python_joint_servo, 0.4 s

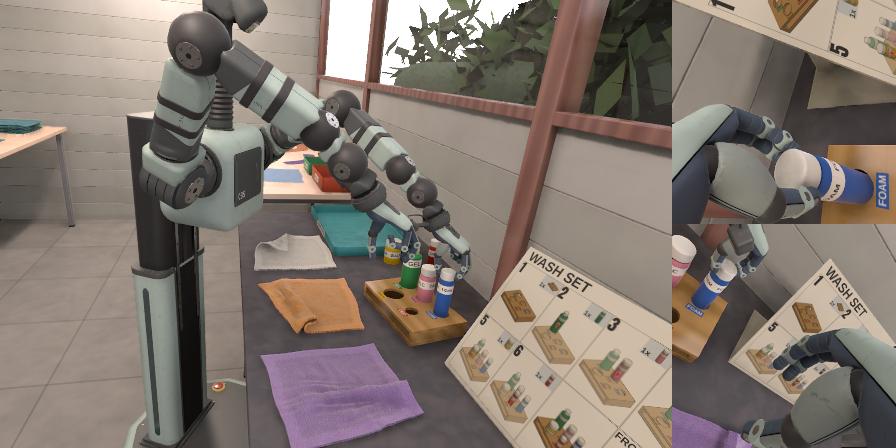R joints 158 21 16 116 13 -9 -27, 514 -177 254, 1 0 -100, 94 33 1, 49, tips 13 8 105, 20 70 105, 6 70 105, -8 34 55. L joints 125 -15 18 72 16 -15 5, 641 13 152, -1 1 -100, -99 10 1, 27, tips 13 -16 104, 20 -56 105, 5 -55 105, -9 -36 47. Torso joints 717. Base. Camera 586 -918 578, -22 91 -34, 96 27 8
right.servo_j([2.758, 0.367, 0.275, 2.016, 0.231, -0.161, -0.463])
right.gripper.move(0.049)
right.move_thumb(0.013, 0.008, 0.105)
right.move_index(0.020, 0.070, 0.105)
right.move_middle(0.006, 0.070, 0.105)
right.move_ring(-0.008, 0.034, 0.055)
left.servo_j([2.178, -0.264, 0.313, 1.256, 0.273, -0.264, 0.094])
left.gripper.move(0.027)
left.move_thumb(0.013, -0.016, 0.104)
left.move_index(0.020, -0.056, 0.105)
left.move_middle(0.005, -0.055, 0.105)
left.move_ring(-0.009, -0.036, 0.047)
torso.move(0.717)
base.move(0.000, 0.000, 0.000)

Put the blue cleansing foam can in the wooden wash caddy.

left.servo_j([2.144, -0.239, 0.364, 1.248, 0.331, -0.236, 0.047])
left.gripper.move(0.012)
left.move_thumb(0.015, -0.039, 0.098)
left.move_index(0.018, -0.047, 0.102)
left.move_middle(0.005, -0.044, 0.100)
